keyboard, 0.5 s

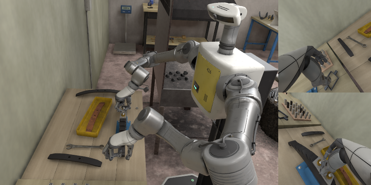R -53 771 1065, 0 100 0, -92 0 -39, 3, tips 18 38 122, 19 66 124, 7 48 69, -11 46 62. L -46 705 658, 0 100 0, 100 0 2, 50, tips 13 -17 134, 26 -84 135, 7 -84 135, -11 -44 72. Base. Camera 939, 3 52 86, 100 -5 0

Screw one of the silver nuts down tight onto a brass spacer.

R> f11 x3
